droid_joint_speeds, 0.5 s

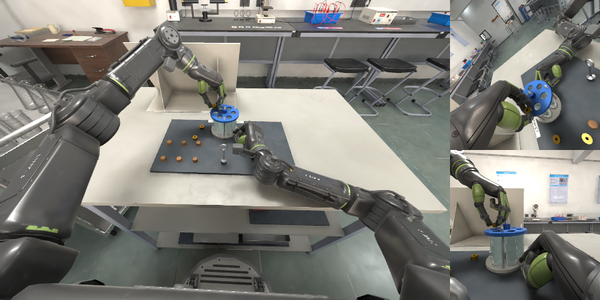R joints 49 34 -71 115 -19 -62 115, 546 -18 877, 62 54 -57, 78 -32 54, 0, tips 21 44 81, 17 48 124, 6 43 74, -10 41 66, -22 39 60. L joints 90 18 -67 47 109 -84 -55, 595 65 966, 0 -9 -100, -7 99 -9, 11, tips 16 -33 124, 24 -59 126, 6 -59 126, -10 -42 56, -22 -42 51. Torso joints 307. Base. Head 2 48. Camera 95 5 1275, 67 3 -74, 4 -100 0

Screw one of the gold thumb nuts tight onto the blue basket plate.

[0.00, 0.00, 0.00, 0.00, 0.00, 0.00, 0.00, 1.00, 0.000, 0.000, 0.000, 0.000, 0.005, 0.002, 0.000, 0.000, 0.000, 0.000, 0.000, 0.000, 0.000, 0.000, 0.000, 0.02, -0.09, 0.02, -0.19, 0.03, -0.12, -0.22, 0.78, -0.001, 0.009, 0.000, 0.000, -0.008, 0.000, 0.000, -0.010, 0.000, 0.001, 0.003, 0.010, 0.001, 0.004, 0.013, 0.000, 0.000, 0.000, 0.000, 0.00, 0.00]
